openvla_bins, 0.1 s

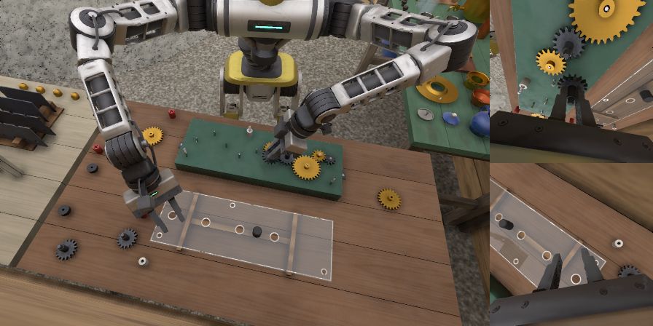R -175 141 628, 27 79 55, -81 50 -32, 34. L 78 -31 735, -44 45 78, -3 86 -51, 15. Base. Camera 1559, 2 -51 -86

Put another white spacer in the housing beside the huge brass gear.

112 143 125 126 135 141 80 119 122 134 128 130 129 0 128 128 128
